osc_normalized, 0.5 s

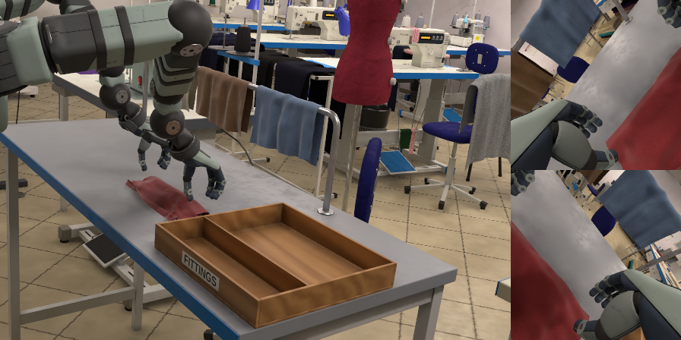R 528 -116 866, 2 0 -100, 100 3 2, 37, tips 12 15 104, 18 64 105, 3 64 105, -11 64 102. L 530 96 868, 2 -1 -100, -100 5 -2, 37, tips 12 -14 104, 18 -64 105, 3 -64 105, -11 -65 102. Base. Camera -221 -1243 1354, 59 75 -30, 80 -60 9

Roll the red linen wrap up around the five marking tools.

[0.012, -0.002, -0.149, 0.000, 0.000, 0.000, 0.08, 0.000, 0.000, 0.000, 0.000, 0.000, 0.000, 0.000, 0.000, 0.000, 0.000, 0.000, 0.000, 0.011, 0.002, -0.149, 0.000, 0.000, 0.000, 0.07, 0.000, 0.000, 0.000, 0.000, 0.000, 0.000, 0.000, 0.000, 0.000, 0.000, 0.000, 0.000, 0.000, 0.000, 0.000]
